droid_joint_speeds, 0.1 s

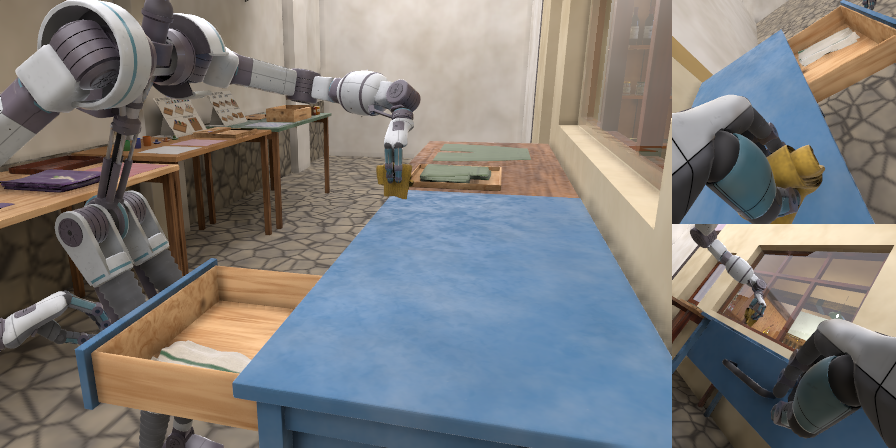R joints -33 13 38 101 133 -81 -115, 151 -412 744, 54 54 -65, 46 46 76, 6, tips 21 45 153, 30 71 155, 6 72 154. L joints 80 67 -66 100 108 -66 -58, 640 324 957, 0 0 -100, -14 99 0, 23, tips 22 -34 153, 30 -77 154, 6 -77 154. Torso joints 496. Base. Camera 929 -1255 1272, -27 92 -28, 96 28 -2

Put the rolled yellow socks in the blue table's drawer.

[0.00, 0.00, 0.00, 0.00, 0.00, 0.00, 0.00, 0.95, 0.000, 0.000, 0.000, 0.000, 0.000, 0.000, 0.000, 0.000, 0.000, 0.04, -0.17, -0.14, 0.59, -0.43, 0.18, 0.72, 0.83, 0.000, 0.000, 0.000, 0.000, 0.000, 0.000, 0.000, 0.000, 0.000, 0.002, 0.000, 0.000, 0.00]
